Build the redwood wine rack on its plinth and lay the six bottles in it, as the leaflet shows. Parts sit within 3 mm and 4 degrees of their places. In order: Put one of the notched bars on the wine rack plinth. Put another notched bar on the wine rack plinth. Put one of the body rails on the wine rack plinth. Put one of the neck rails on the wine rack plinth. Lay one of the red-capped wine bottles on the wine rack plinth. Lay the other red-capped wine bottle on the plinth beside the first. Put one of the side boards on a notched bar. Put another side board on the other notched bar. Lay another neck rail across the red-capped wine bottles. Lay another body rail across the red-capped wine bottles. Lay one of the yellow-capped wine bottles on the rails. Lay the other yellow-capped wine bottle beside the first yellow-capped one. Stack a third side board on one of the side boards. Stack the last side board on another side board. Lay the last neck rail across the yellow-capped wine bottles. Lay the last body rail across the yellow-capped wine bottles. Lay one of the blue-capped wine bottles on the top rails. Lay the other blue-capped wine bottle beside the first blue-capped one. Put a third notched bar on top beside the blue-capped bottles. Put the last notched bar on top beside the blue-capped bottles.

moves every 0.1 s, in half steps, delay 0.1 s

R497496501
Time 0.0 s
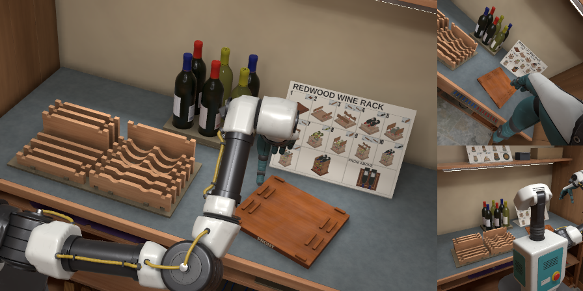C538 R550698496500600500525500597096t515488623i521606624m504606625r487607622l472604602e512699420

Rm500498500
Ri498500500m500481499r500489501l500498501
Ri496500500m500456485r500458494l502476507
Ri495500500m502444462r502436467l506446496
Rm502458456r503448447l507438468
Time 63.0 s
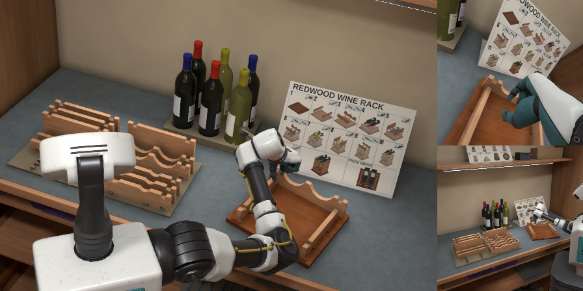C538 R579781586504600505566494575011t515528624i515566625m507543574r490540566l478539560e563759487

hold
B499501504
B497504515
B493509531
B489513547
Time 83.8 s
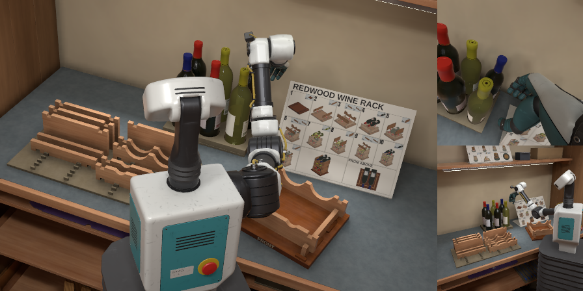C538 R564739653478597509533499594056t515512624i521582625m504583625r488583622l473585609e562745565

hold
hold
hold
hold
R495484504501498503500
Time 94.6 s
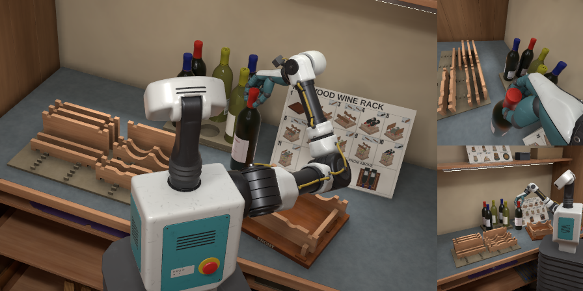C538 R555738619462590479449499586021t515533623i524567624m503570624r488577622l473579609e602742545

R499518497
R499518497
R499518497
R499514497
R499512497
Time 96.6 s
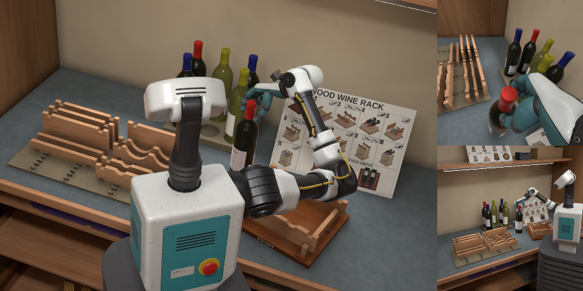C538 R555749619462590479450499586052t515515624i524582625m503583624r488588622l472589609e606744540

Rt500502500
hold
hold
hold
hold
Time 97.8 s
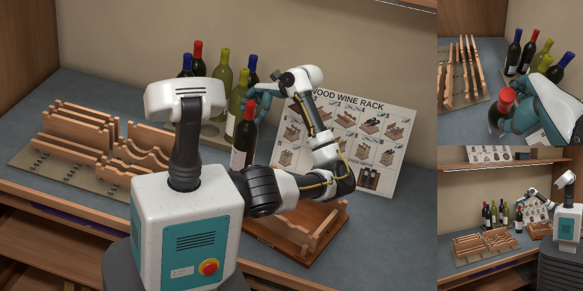C538 R555749619462590479449499586056t515511624i522582625m504582625r488583622l472585609e605745541

R498464496t500484500i499517500m500517500r500517500l500514496
R498440496
R498428499t500488500
R500426500499500502500m500504500
R503440502498500503500
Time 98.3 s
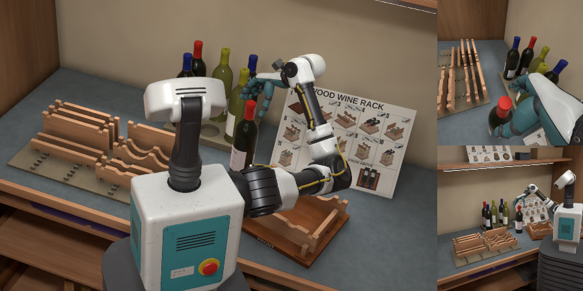C538 R555739619462590479450499586089t515495624i521599625m504598625r488599622l472599605e603743544

R514464507496502509500
R524486511493504517500
R534506518489508527500
R539520521488510533500
R540538522487510537500
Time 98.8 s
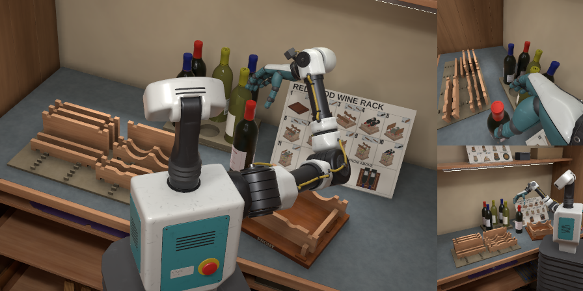C538 R560734622450583475453497588090t515494624i521599625m504599625r488600622l472599605e602740547

R538552518487510537500
R532566514485510536500
R527576511484512535500
R521586505484512535500
R518590502485510536500
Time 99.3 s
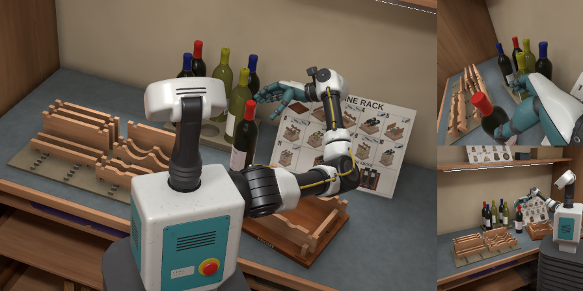C538 R567748627426561472461496592090t515494624i521599625m504599625r488600622l472599605e607741541

R514594497485510536500
R512592493485510536500
R509590489485510533500
R506584487486510532500
R502572487488508525500
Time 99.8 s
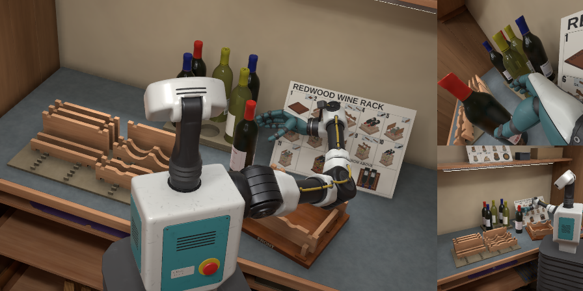C538 R570769626410533473470498595090t515494624i521599625m504599625r488600622l472599605e605748538

R499556487490506522500
R498528492
R497508493
R498496496
hold
hold
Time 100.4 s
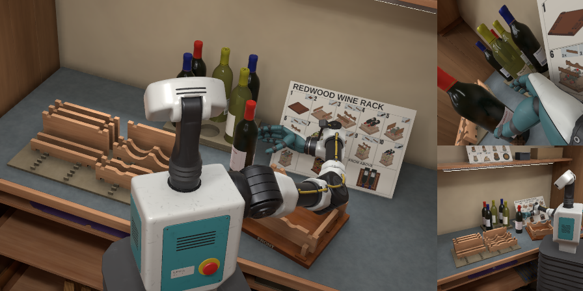C538 R570779625405520474474499596090t515494624i521599625m504599625r488600622l472599605e602754538

R477500484
R455502470
R438506463
R441504470
R459502482
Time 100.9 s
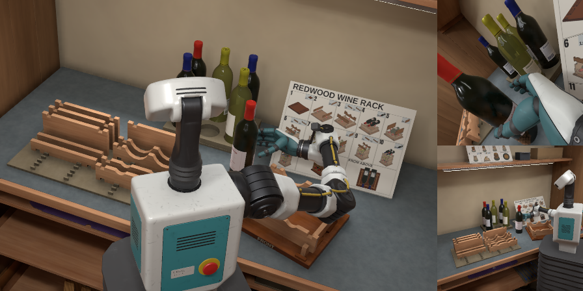C538 R562780620405520474474500596090t515494624i521599625m504599625r488600622l472599605e605755532

R481500492
hold
hold
hold
R481500492
R463502487
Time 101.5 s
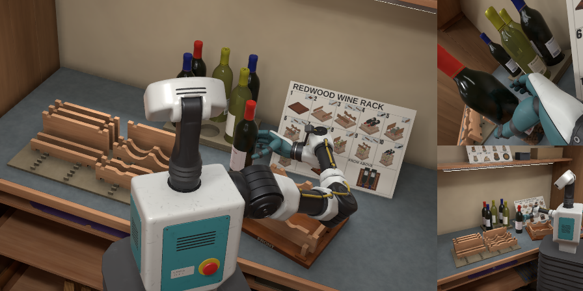C538 R559781619405520474474500596090t515494624i521599625m504599625r488600622l472599605e606756530

R451506484
R455506484
R471504490
hold
R497496498
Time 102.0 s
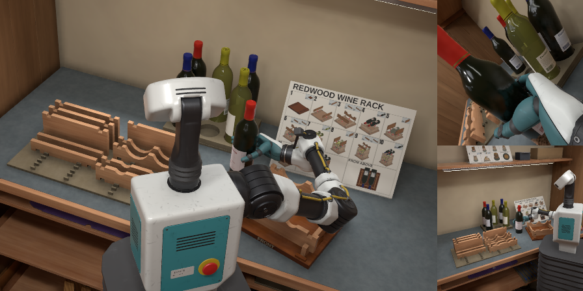C538 R550783617405520474474500596090t515494624i521599625m504599625r488600622l472599605e606759527

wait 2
Rt500506500i500494500m500495500r500495500l500498501
hold
Rt500505500i500495500m500495500l500498501
Rt500505500i501495500m500495500r500495500l500497501
Rt500506500i501494500m500495500l500497501
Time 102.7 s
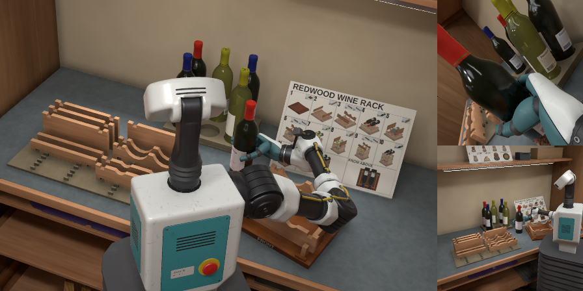C538 R550783617405520474474500596079t515500624i520593625m504595625r488595622l472597606e606759527

Rm500495500r500495500
Rt500505500i500494500m500495500r500495500l500493502
Rt500499500i500494500m500495500r500495500l500489502
Rt500499500i500494500m500495500r500495500l500490502
Ri500501500m500495500r500501500l500498501
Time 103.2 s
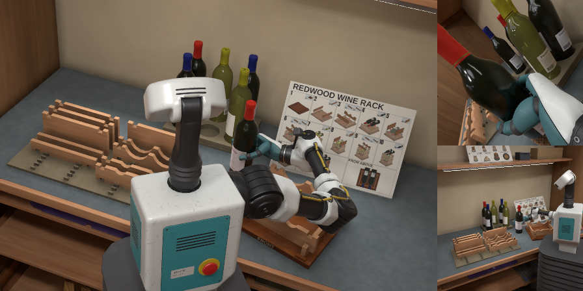C538 R550783617405520474474500596067t515505624i521585625m504587625r488588622l472589608e606759527

Rm500495500r500501500
Rm500495500r500502500
Rt501516500i499491499m500497499r500498500l500499500
Rt502532497i499482498m500493498r500496500l500498500
Rt503544493i499477497m500489498r500495500l500497501
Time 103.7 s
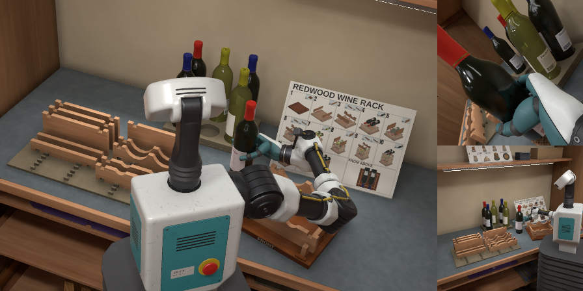C538 R550783617405520474474499596066t515503624i521584625m504583626r488588622l472588609e606759527

Rt502541493r500495500l500495501
Rt502541492i500477496m500485497r500494500
Rt502540492i500476496l501495501
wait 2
R498488499
R498478499
R498460499
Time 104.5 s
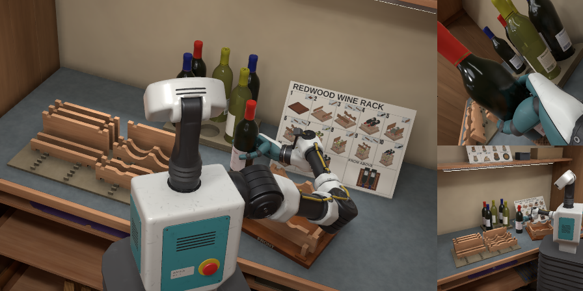C538 R550783616405520475474499597059t515508624i521582625m504583625r487586622l472588609e607759527

R497440498500498500500
R498434496502498497500
R501434496504496493500
R503446499509494487500
R505454503513492480500
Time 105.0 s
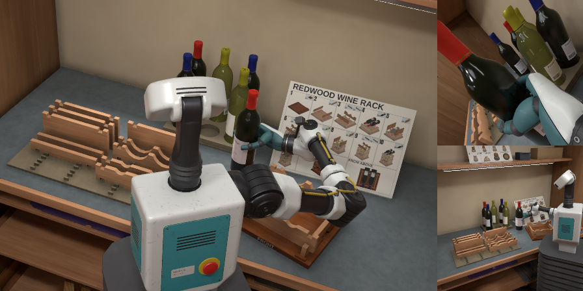C538 R550772617406522473472499596059t514508624i520582625m503583625r487586622l471588609e611752527

R507462504519490472500
R509464504521488468500
R509464504525486466500
R508466503525486466500
R508468503523486465500
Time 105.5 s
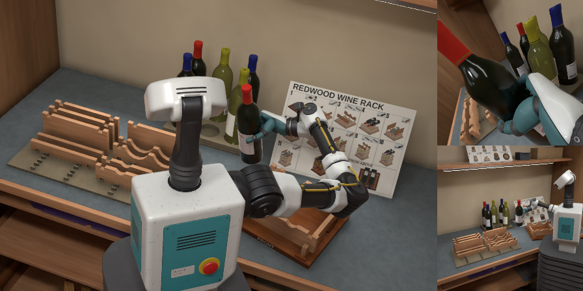C538 R552766618417546470462491592060t514508624i520582625m503583625r487586622l471588609e612747530

R509468501522486467500
R511468502522486467500
R512468501522486467500
R512466501523486465500
R512466501523486465500
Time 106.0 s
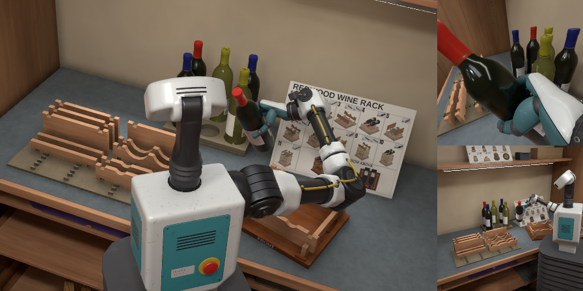C538 R555762620436571472449487585060t515508624i520582625m503583625r487586622l471587609e610745534

R513466502522488467500
R513468499521488468500
R513472499518490473500
R509476497515490478500
Rt501540492i500477497l502496501
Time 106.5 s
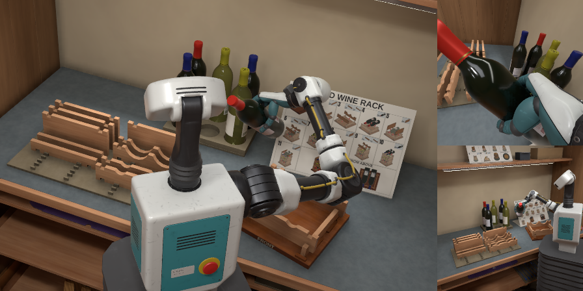C538 R559757621458588480438487577060t515508624i521582625m503583625r487585622l472587609e608744537

R501486496504498493500
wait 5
Rt500540492l502497501
hold
R499488494
Rt500540492l502498501
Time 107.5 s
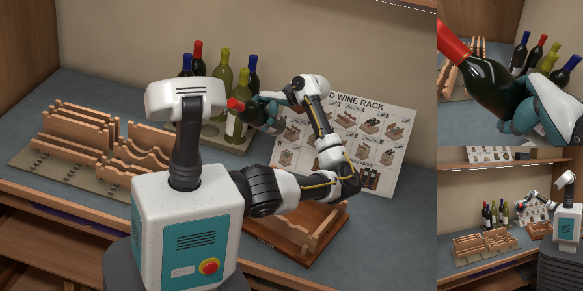C538 R560757621461590482436488576060t515508624i521582625m504583626r487585622l472588609e608744538

hold
hold
B493501500
B482504500
B469506500
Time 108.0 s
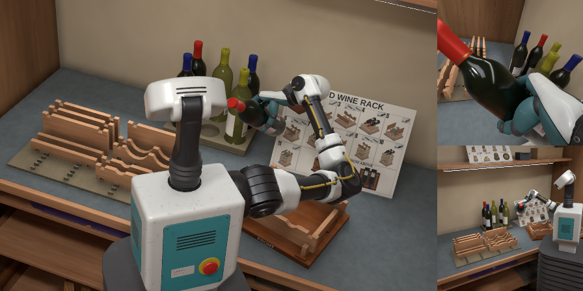C538 R560757620461590481436488576060t515507624i521581625m504583626r487585622l472589609e608744537

B458509499
R503484485 B448511498
B440512498
B436512499
B435513499
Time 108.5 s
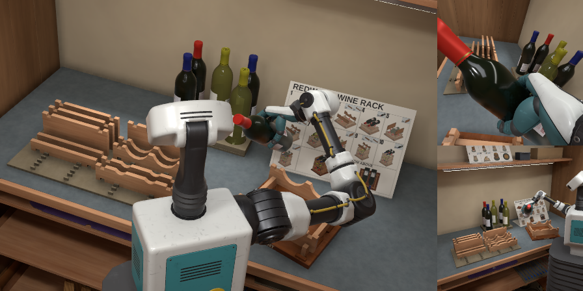C538 R564757596461590482436488576060t515507624i521581625m504583626r487585622l472589609e613743513

B437513499
B441512499
Rr501495499l501498500 B448510499
B457509499
B469507499
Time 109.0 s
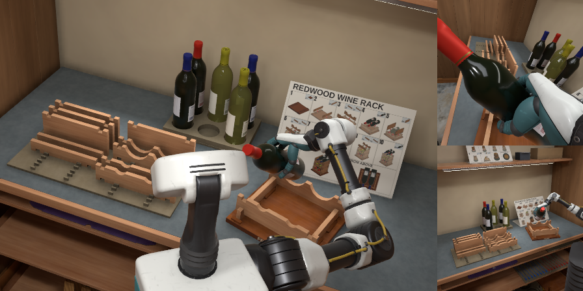C538 R569757564461590482437488576060t515507624i521581625m504583626r487585622l472589609e617744481

B480504500
hold
hold
hold
hold
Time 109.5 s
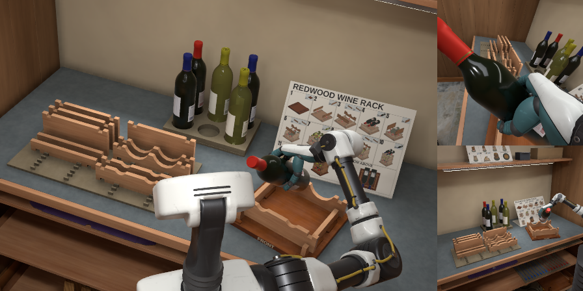C538 R571757555461590482437488576060t515507624i520581625m504582626r488585622l472589609e618744472

hold
hold
hold
hold
hold
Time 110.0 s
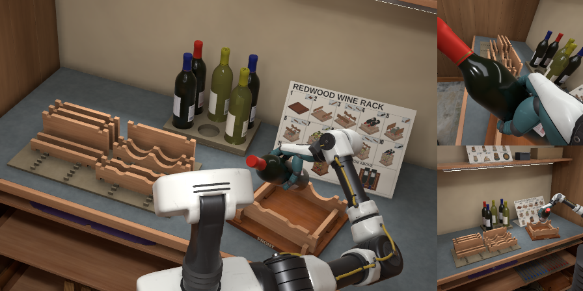C538 R571757555461590482437488576060t515507624i520581625m504582626r488585622l472589609e618744472

hold
hold
R508492498503498495500
R517498504507496490500
R531506511513494485500
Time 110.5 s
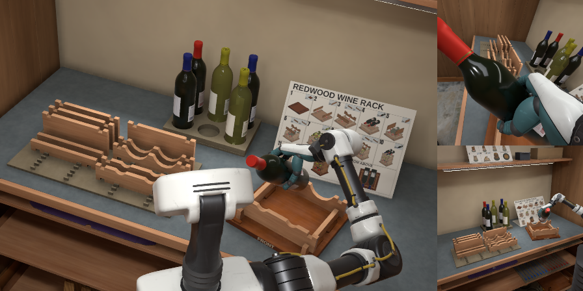C538 R571757555462591482436488576060t515507624i521581625m504582626r488585622l472589609e618744472

R540514515516492480500
R553520521521490473500
R559522523523490470500
R563524525524488468500
R563524525524488468500
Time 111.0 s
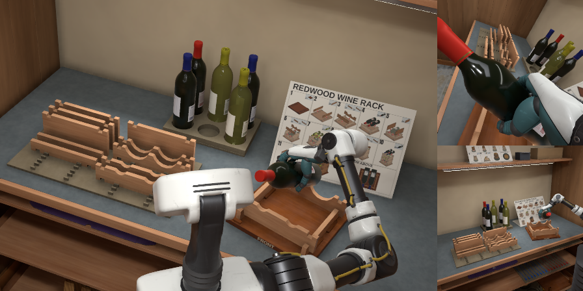C538 R582763561478597492429490570060t515507624i521581625m504582626r488585622l472589609e616745473

R561526524524488468500
R564526524524488468500
R562526522523488470500
R558522522522488471500t498541492m501486497r500495499l502499500
R548518518518490476500
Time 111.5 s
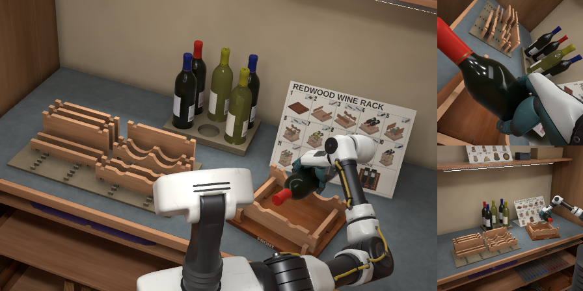C538 R598773568503599510421496561060t516507624i521581625m504582626r488585622l472589609e615747474

R537512513515494481500
R521502505511496488500
hold
hold
R496486495
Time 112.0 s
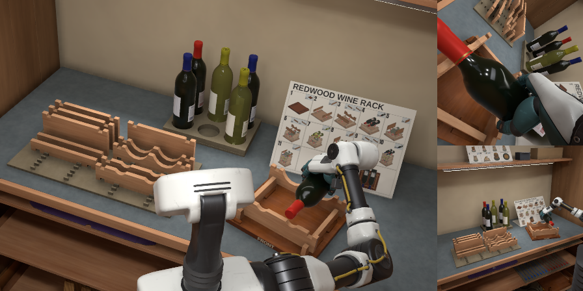C538 R607778572515597521418500557060t516507624i521581625m505582626r488585621l473589609e615748473

hold
R498494496499500502500
R498506496
R497520498499500502500
R497528498
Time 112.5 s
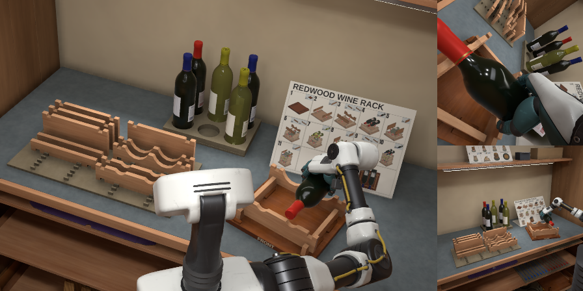C538 R607779573514597520418500557060t516507624i521581625m505582626r488585621l473589609e614749474

R498530496
R497528493
R497524493
R499520494
R498514496
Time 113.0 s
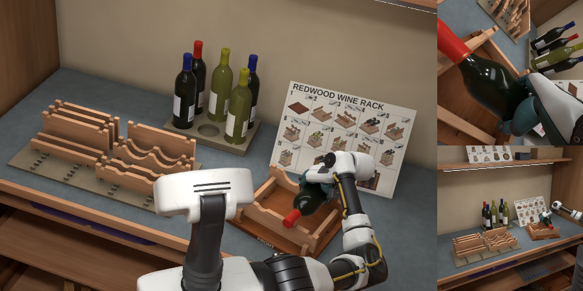C538 R607788573514597520418500557060t516507624i521581625m505582626r488585621l473589609e613752473

R498510496
R496504495
hold
hold
hold
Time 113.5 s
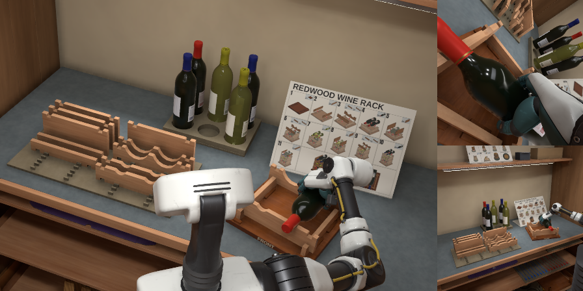C538 R607793573514597520418500557060t515507624i521581625m505582626r488585621l473589609e612754472

R498498496t497532496i500483498m500489498r500496500l500499500
Rt499511500i500494500m500496499r500499500l500499500
Rt500499500i500501500m500501500r500501500l500501500
Rt500497500i500503500m500503500r500503500l500503499
Rt500496500i500505500m500505500r500505500l501504498
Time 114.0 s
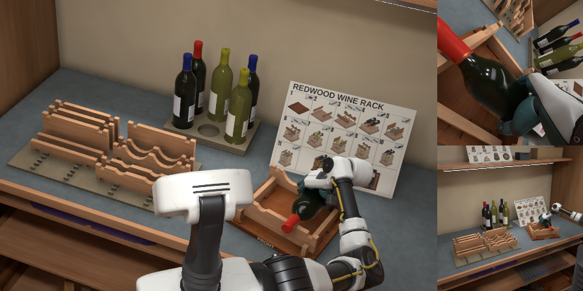C538 R607793573514597520418500557064t515505624i521583625m504584626r488586622l472589609e611754473

Rt500487500i500514500m500516499r500514500l500513494
Rt500487500i500517500m500513500r500511500l500513494
Rt500495500i500510500r500506500
R499496497t500502500i500502500m500501500l499504498
Rl500497501
